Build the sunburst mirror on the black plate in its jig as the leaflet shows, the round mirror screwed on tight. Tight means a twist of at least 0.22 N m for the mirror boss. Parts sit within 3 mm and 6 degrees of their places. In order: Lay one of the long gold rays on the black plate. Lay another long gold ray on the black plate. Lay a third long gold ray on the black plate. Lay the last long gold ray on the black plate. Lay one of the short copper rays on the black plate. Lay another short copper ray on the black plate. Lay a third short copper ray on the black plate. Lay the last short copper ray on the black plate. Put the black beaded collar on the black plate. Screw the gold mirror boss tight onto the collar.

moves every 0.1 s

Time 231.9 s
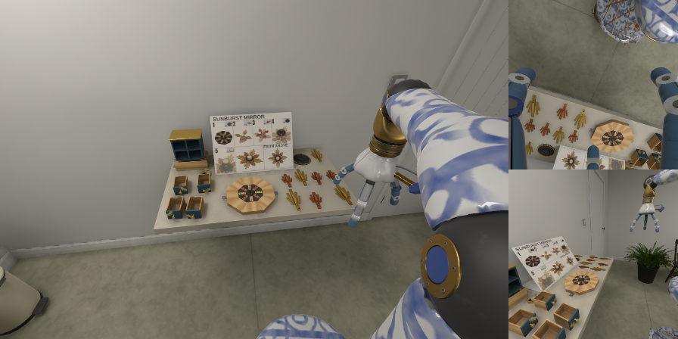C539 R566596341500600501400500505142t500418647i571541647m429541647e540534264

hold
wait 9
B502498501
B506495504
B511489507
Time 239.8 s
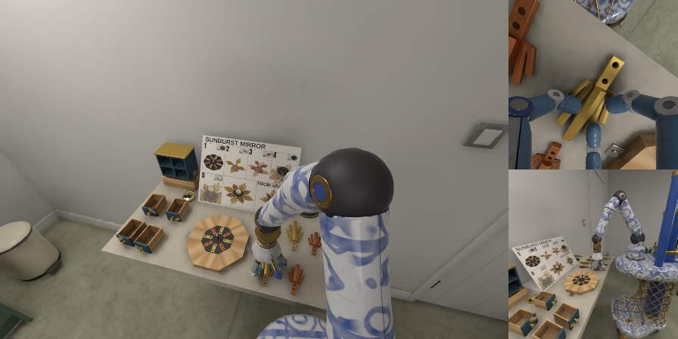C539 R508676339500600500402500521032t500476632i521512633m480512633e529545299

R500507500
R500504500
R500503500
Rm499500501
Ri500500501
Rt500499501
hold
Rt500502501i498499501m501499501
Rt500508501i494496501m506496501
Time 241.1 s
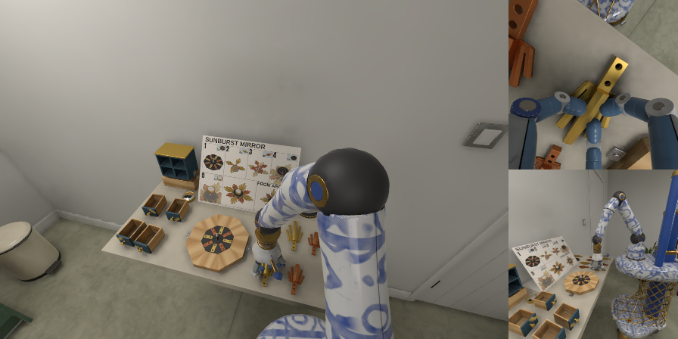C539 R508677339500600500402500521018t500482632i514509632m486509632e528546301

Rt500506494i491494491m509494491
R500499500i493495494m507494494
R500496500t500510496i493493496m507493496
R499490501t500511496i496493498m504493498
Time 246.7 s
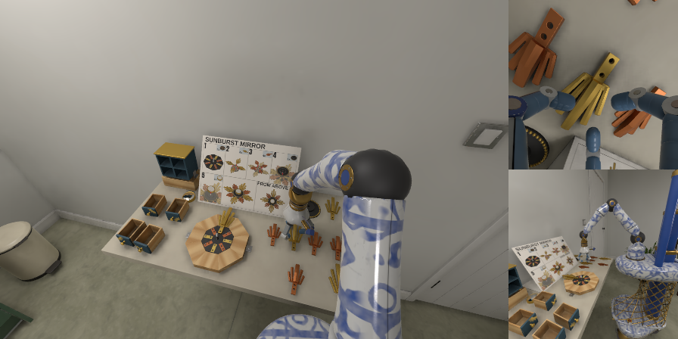C539 R536672370499600500402499517046t500469632i527515632m473515633e544553311

R506507498
hold
hold
hold
hold
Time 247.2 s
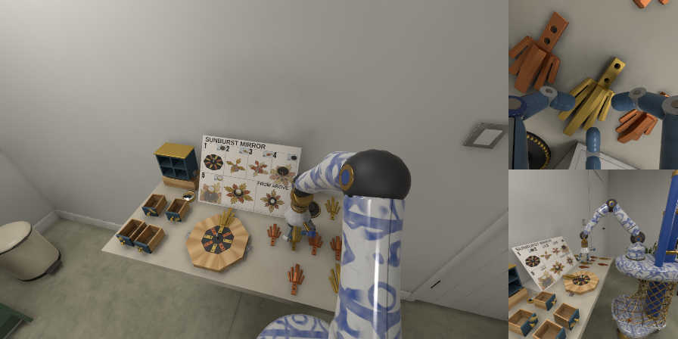C539 R537673369500600500402500518046t500469632i527515632m473515633e545554312

R499507501500503500500t500501500i498499500m503499500
R498513502500505500500t500507500i493496500m507496500
R498513501500504500500t500511500i490494500m510494500
R500507500t500510500i490494500m510494500
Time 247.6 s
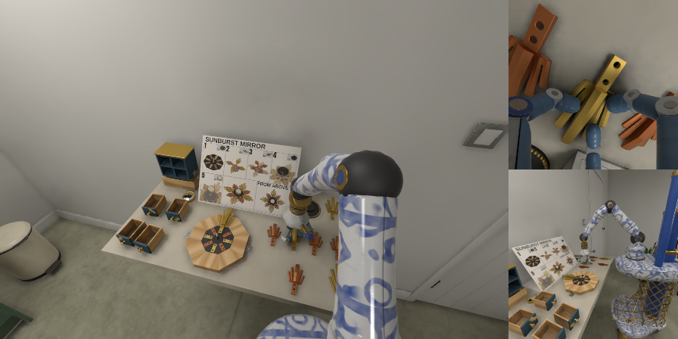C539 R536677370500600500403500523030t500477632i520511632m480511632e544556314

Rt500510500i490494500m510494500
Rt500508500i492495500m508495500
Rt500495501i496498501m504498501
R499503500t500497500i500499500m500499500
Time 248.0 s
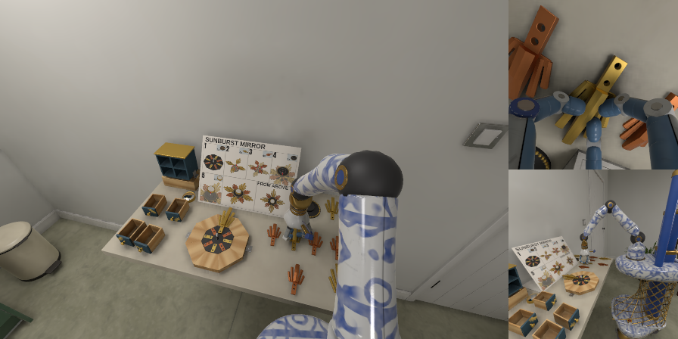C539 R536677370500600500403500523016t500480632i512507633m488508633e544556314

Rt500501497i496497496m504496496
Rt500508495i492495493m508495493
Rt500511494i488493491m512493491
R500501499t500509496i491493493m509493493
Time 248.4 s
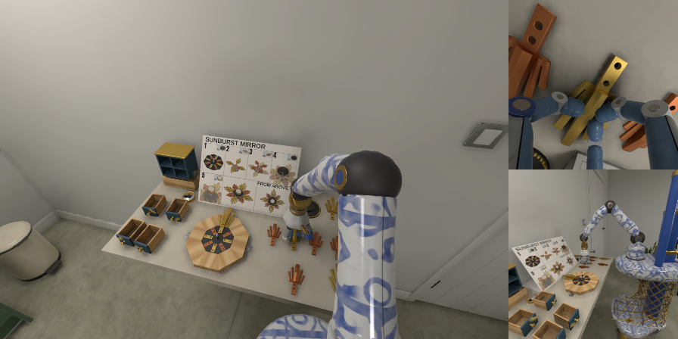C539 R536677370500600500403500523010t500481630i508507629m493507629e544556314

R500499499t500511496i493492495m507492495
R500496499t500510496m509492493
R499490499500501500500
R496482499500504500500i494491493
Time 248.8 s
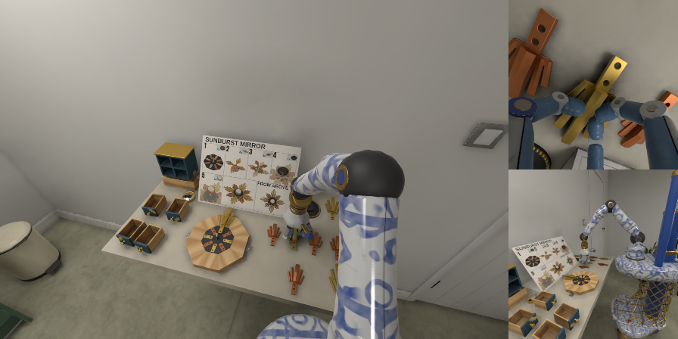C539 R536674370500600500403500524009t500481632i507507630m494507630e544555313

R488470498500511500500
R478463496500520500500t500510494i495491494m506492493
R465469493500531500500
R455481490500540500500
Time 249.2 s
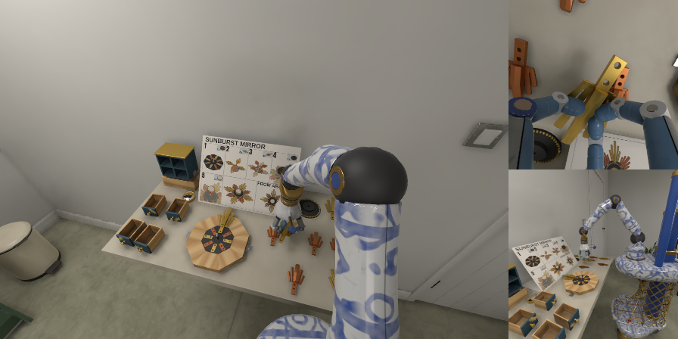C539 R525662367500600501417499556009t500481632i507507630m494507630e538549306

R449491489500545500500i496490494m506491492
R447496488500547501500
R447500488500549501500
R448500489501548500500
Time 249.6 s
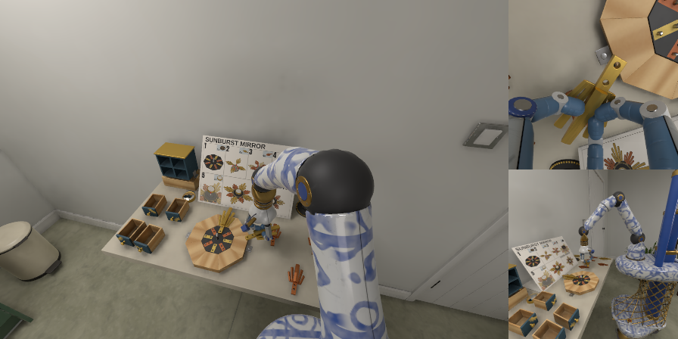C539 R502660363499600502472498596009t500481632i507506630m494507630e525548302

R451500489501544500500i497489495m506490492
R457502490501539500500
R470508493500528500500
R481513496500518500500
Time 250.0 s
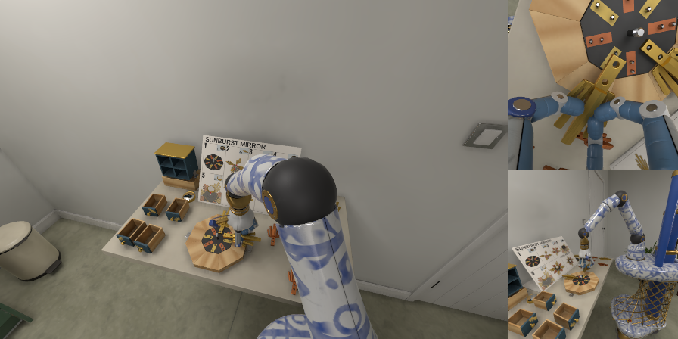C539 R486663359501600502520498598009t500480632i507506630m495506630e513549300

R491514498501509501500
R497511499i498489496m505490492
R501506500
hold
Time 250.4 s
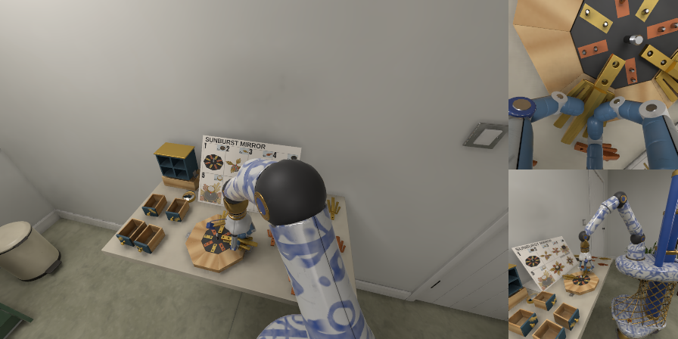C539 R485667359500600503525497597009t500480632i507506631m494506630e510551301

R500500500
Ri499489496
R500500500
R502501500499502500500
R502503501499503500500
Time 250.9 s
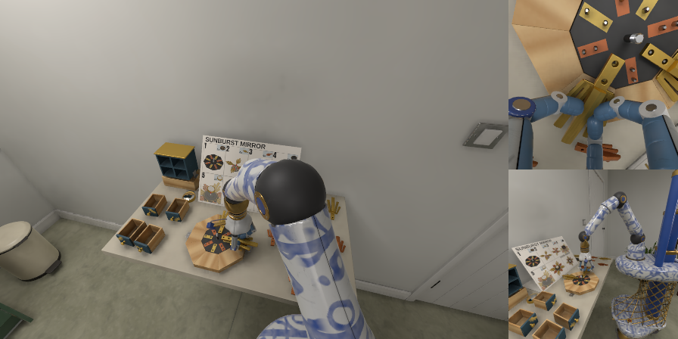C539 R485667359500600502527498596009t500480632i507505631m495506629e510551302

R501504501
R500504501500501501500i500490497m505489492
R501503500
R501503500
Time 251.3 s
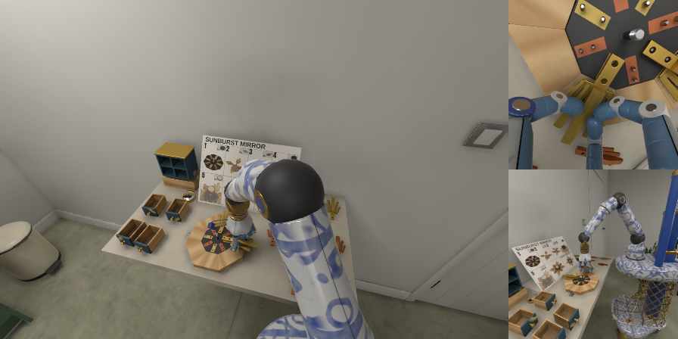C539 R485669359499600502528498596009t500479632i508505631m495505630e510552303

R500504500
R499505500
R500505500
R500504499
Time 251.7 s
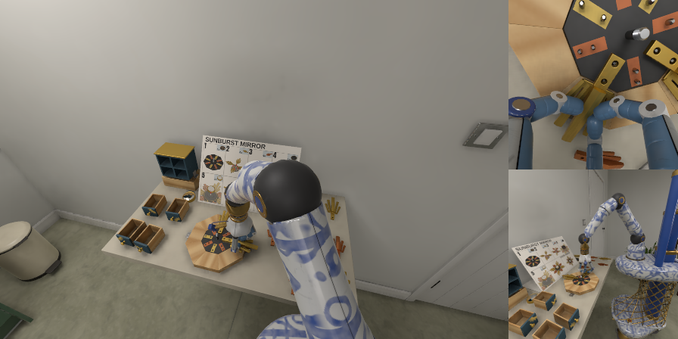C539 R485671359499600502528498596009t500479632i508505631m495505629e510553304

R500503499
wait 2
R500500500t500506497i499496499m503495496
R500499500t500500499i499500500m501500500
Rt500499500i501500500m499500500
R500498499t500498500i502501500m498501500
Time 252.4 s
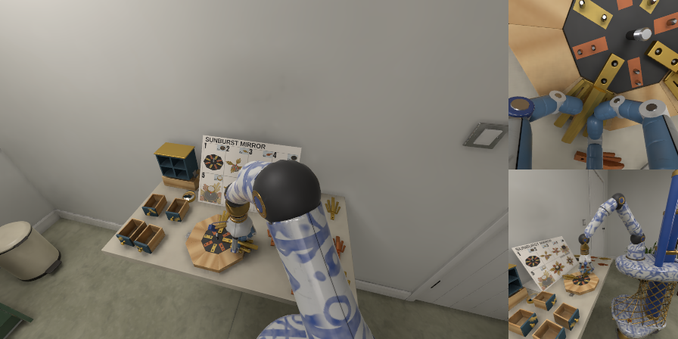C539 R485671359499600502528498596011t500478632i508505631m494506630e510553304

R502492499500499500500t500498500i503501500m498501500
R505484498500497500500t500497500i503501500m497502500
R514477494499492500500t500493500i511506501m488506502
R525474489499485500500t500489502i516509501m482509502
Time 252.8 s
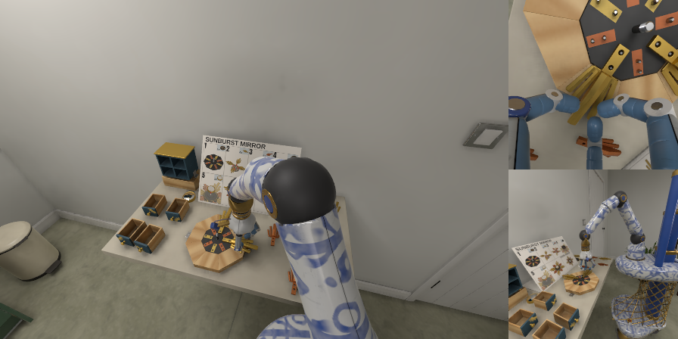C539 R489664357499600502520499598023t500473633i515508632m488509631e513550301

R540481483500476500500t500492502m483508502
R552491478500468500500t500497500
R559497474499464500500t500501499m495502501
R562499473499462499500i502501500
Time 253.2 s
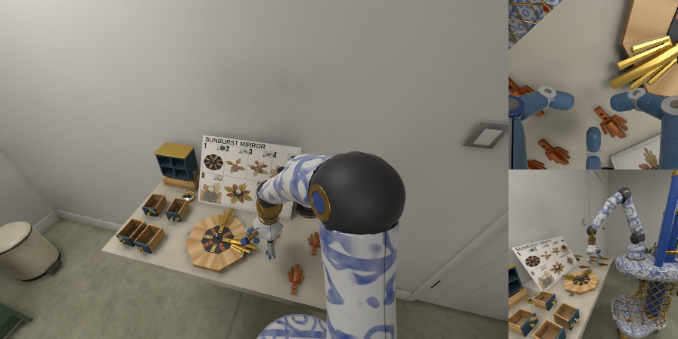C539 R511660348498600502474498597045t500468633i526515632m474515632e526542292

R562499472499462499500
R562499472499462499500m499500500
R562500473499462499500t500501500
R563501473499462499500
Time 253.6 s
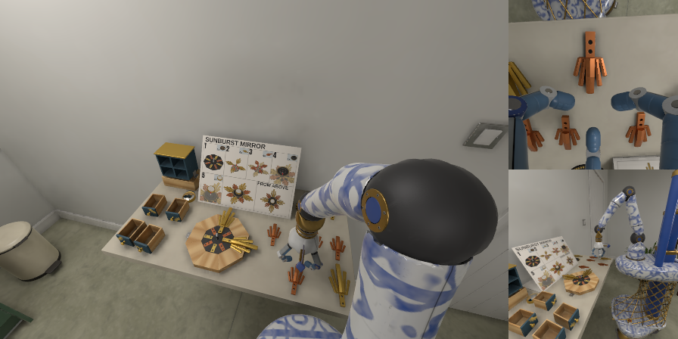C539 R537660336499600501427498568046t500469633i527515632m473515632e537538283

R562506473499462499500
R560512473499463499500
R552521477499468499500
R542527482500475499500
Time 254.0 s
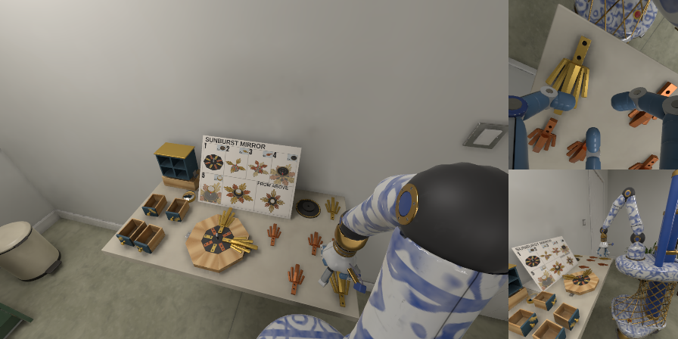C539 R560667326499600500403499525046t500469633i527515632m473515632e545537281

R527524488500484499500
R515516493500491499500
R506508497
R502503499500499499500
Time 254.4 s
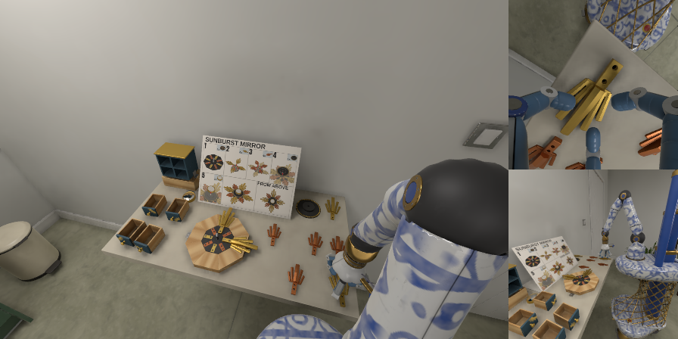C539 R566673323500600500401500513046t500469633i527515632m473515632e551540286

hold
hold
R500508502500505500500t500504500i495497500m505497500e499504510
R500514504500508500500t500510500i490495500m510495500
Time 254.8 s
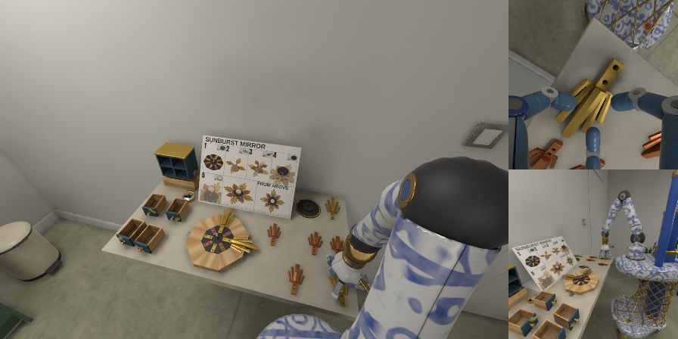C539 R566675324500600500401500517042t500471633i525514632m475514632e551540288

R501513503500506500500t500510499i490494500m510494500
R501507501t500512500i490494500m510494500
R500503500t500509500i490494500m510494500
R499503500t500508501i496498501m504498501
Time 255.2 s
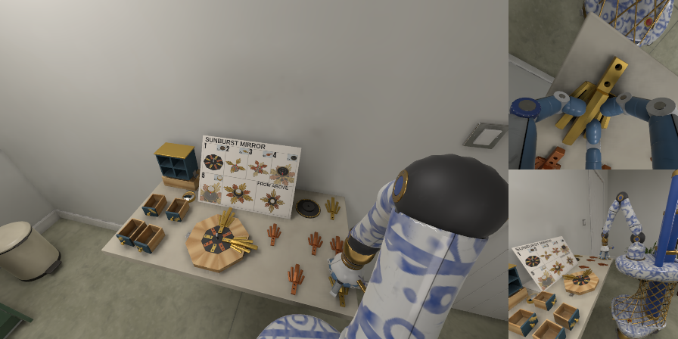C539 R567677324500600500402500521017t500482633i514508633m486509632e552542291

Rt500494500i501501500m504497500
Rt500499499i498498498m502498498
Rt500503497i492494495m507494495
Rt500509496i487492492m511493492
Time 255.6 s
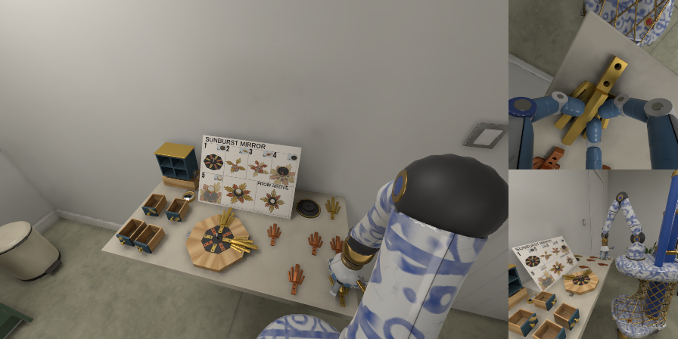C539 R566677324500600500402500521014t500481631i511507631m489508631e552542291

Rt500510495i488492491m512492491
Rt500510495i491492492m510491492
R500500500i493491494
R500497500
R499490500
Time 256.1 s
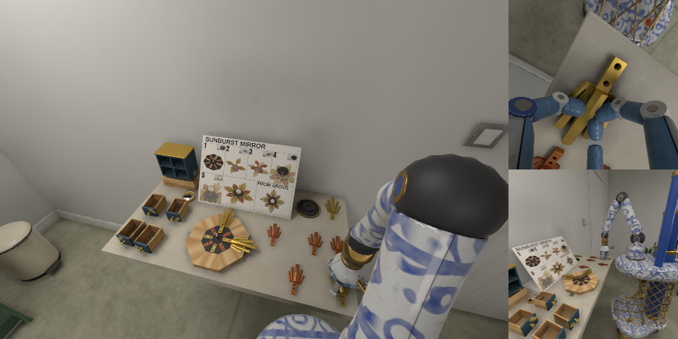C539 R566676324500600500402500521010t500481631i507507631m493507630e551542291

R496482501500499500500
R486471505500495500500
R475463509500491500500
R460468514500486500500i493490493
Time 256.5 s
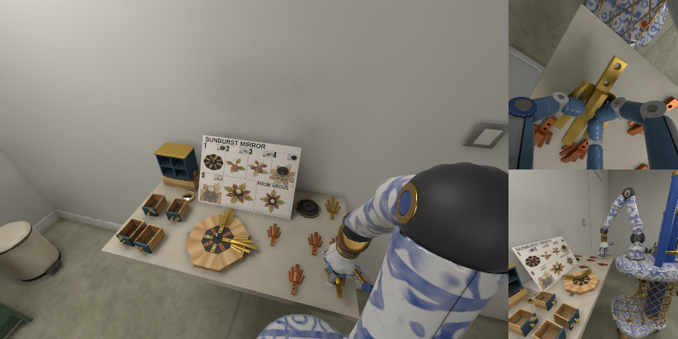C539 R559664327500600501401500512010t500481631i507507631m493507631e545537281

R448479518499482501500
R442490520499479501500
R439497521500478501500
R437500521500478501500t500511494i495490493m507492493
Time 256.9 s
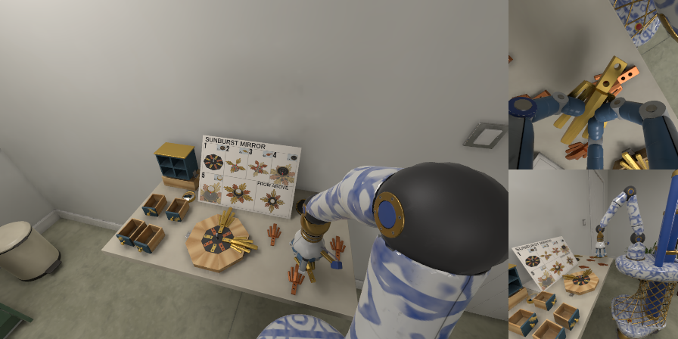C539 R534660335501600500402501482009t500481632i507507631m494507630e539537281

R437500521500478501500
R437500521500478502500
R437501521500478502500i495489493m506492493
R437501521500478501500
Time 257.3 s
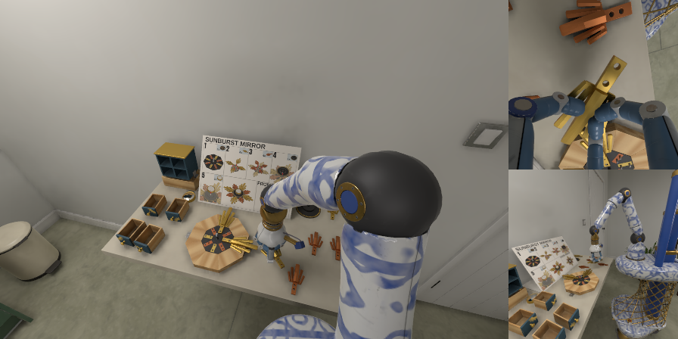C539 R508660344500600499412500452009t500481632i507507631m494507630e533540290

R437500521500478501500
R437500521500478501500
R437501521500478502500i496488493
R437501521500478502500
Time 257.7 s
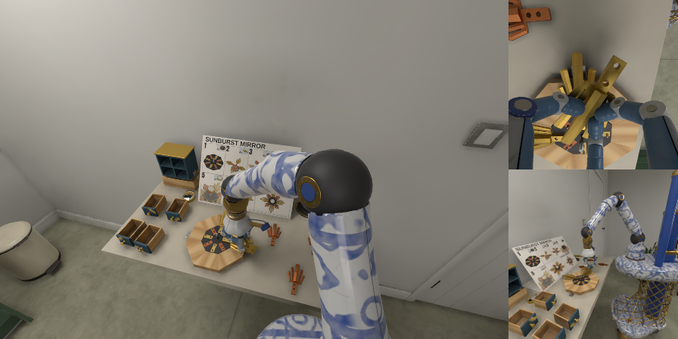C539 R482660353500600498432499427009t500481632i507506631m494507630e525548302

R438500521500478501500
R437501521501478501500
R438501521501478501500e466532522
R443501519500480501500t500512493i497488493m505492494
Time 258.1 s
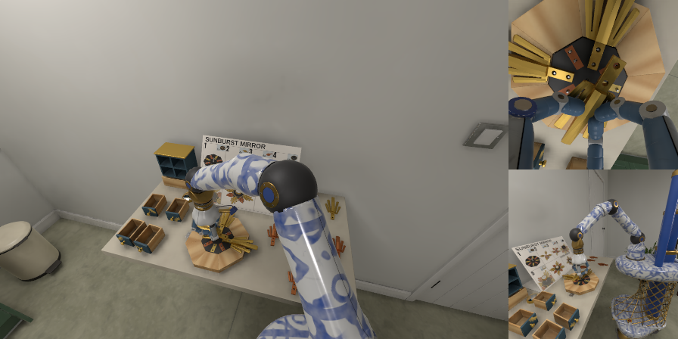C539 R456660361501600498458498409009t500481632i507506631m494507630e512560313

R451503517500483501500
R464509513501487501500
R478514508501492501500
R489515503
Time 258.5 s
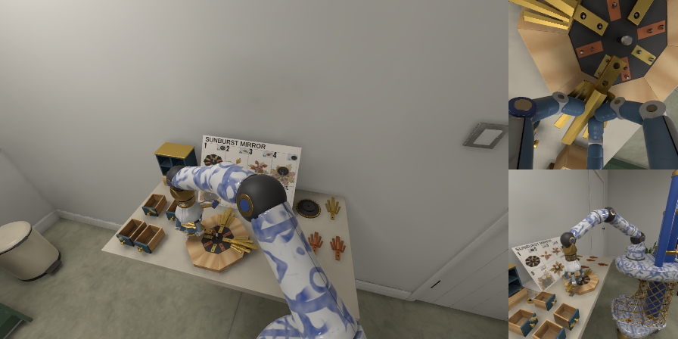C539 R443664366501600497473498404009t500481632i507506631m494507630e502573319

R497512501501499501500i497487494
R500507500
Ri498487494m504491495
hold
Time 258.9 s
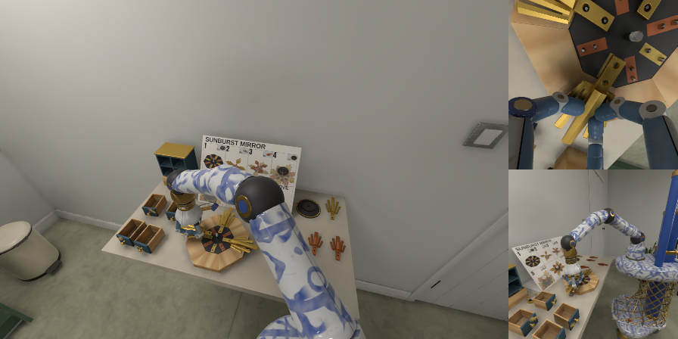C539 R442667366500600498474498404009t500481632i507506631m494507630e501575320

hold
hold
hold
R500502500501502501500
R501505500501503501500
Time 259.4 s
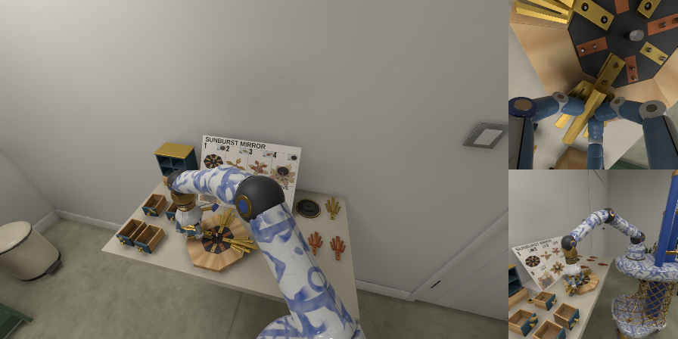C539 R442667366499600499472499404009t500481632i507506631m495506630e501574320

R501505500501502501500
R500505500
R500505500
R500505500t500512492i498488494m503490495
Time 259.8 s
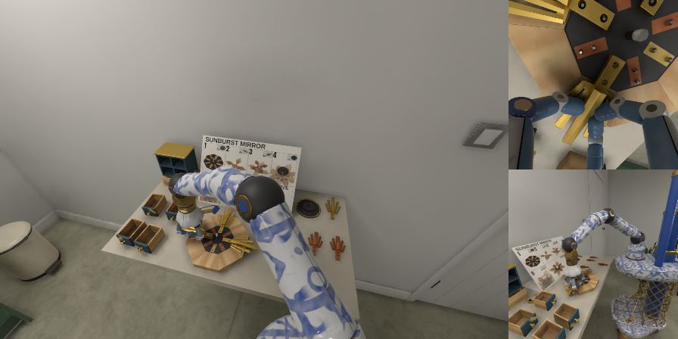C539 R442670366499600500471499404009t500481632i507506631m495506630e501575320

R500505500
R500504500
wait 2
Rt500510494i496495496m502493496
Rt500503498i499497499m501497499
R500499500t500499500i501500500m499500500
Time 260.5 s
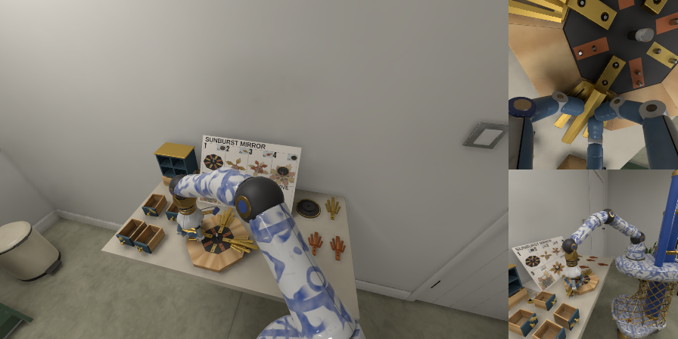C539 R442671366499600500471499404009t500480632i507506631m494506630e501575320

R500498500t500498500i501501500m499501500
R502492500500501500500t500498500i502501500m498501500
R505484500500502500500t500498500i502501500m498501500
R516476501500505500500t500495500i507503500m493503500
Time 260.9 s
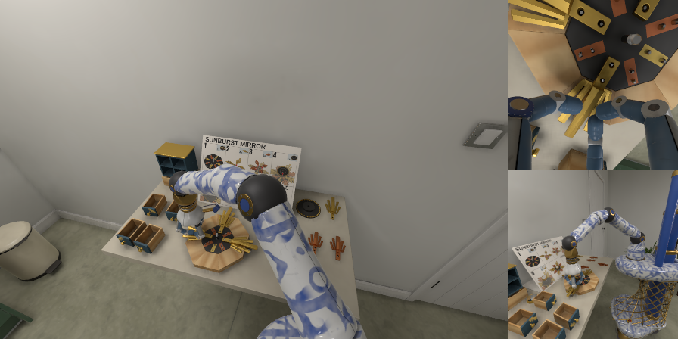C539 R444667366499600500469499405014t500477632i510507631m492507631e502573320

R529474502500509500500t500491500i514507501m485507501
R546481503500513500500t500489503i516508501m483508502
R558491504500517499500t500493501m486506502
R566497505499520499500t500498500
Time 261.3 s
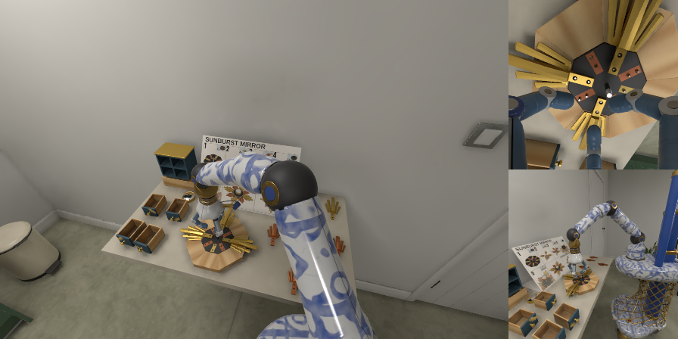C539 R464660368499600501450500414044t500467634i525515632m476515632e513562316

R569499505499521499500t500502498
R570500506499521499500t500502499
R570500507499521499500i501500500
R570500508499521499500m499500500
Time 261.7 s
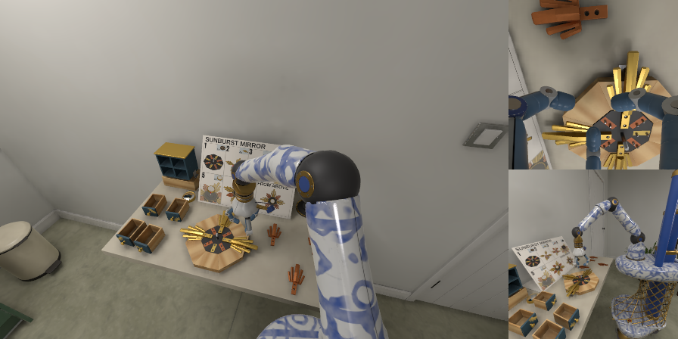C539 R494660370499600500426500433045t500469633i526515632m474515633e527555312

R570499509500521500500
R570500510500521499500
R569500511499521499500e520497498
R569500513499521499500
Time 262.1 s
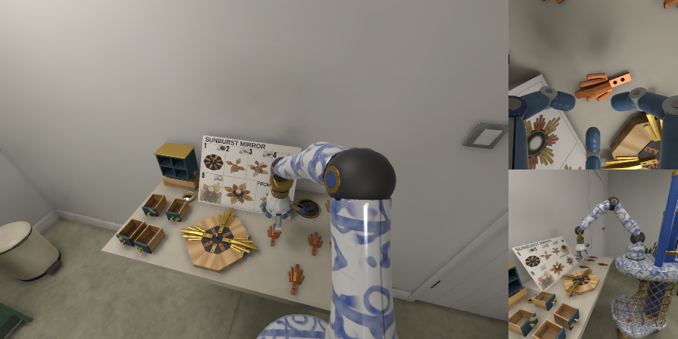C539 R523660375499600500409499459046t500469633i527515632m473515633e538552310

R568499514500521499500
R568500516500521499500
R568500518500521499500
R567501521500521499500
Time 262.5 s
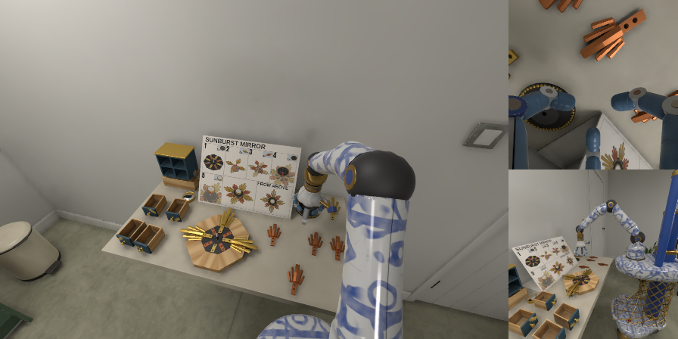C539 R552660382500600500401500489046t500469633i527515632m473515633e547555312

R565502524500521499500
R562506530500521500500
R558512534500521499500
R546522535501518499500
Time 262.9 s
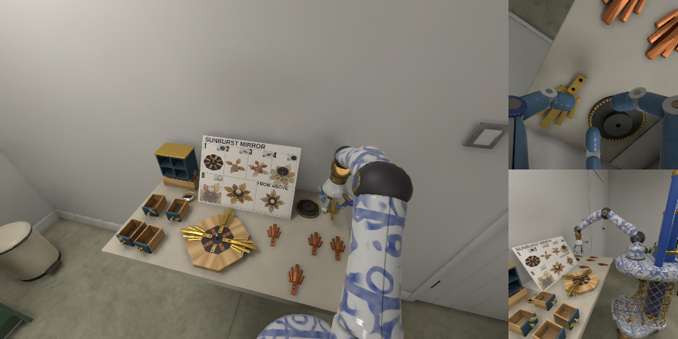C539 R577664394500600499402500519046t500469633i527515632m473515633e557567321

R531528533501514499500
R517525524501509499500
R507517514501504499500
R501508506
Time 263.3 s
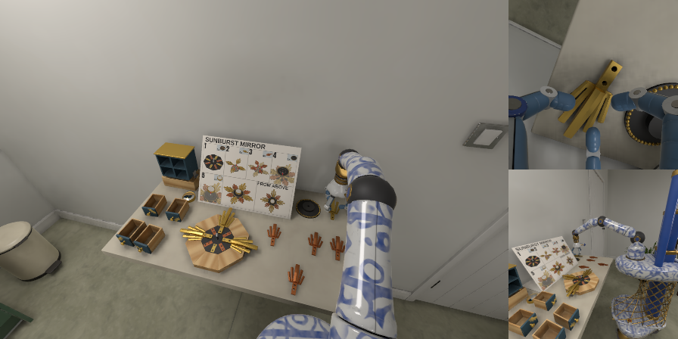C539 R584673403500600499405500530046t500469633i527515632m473515633e562583330

hold
R499500500501500500500
hold
R500500500
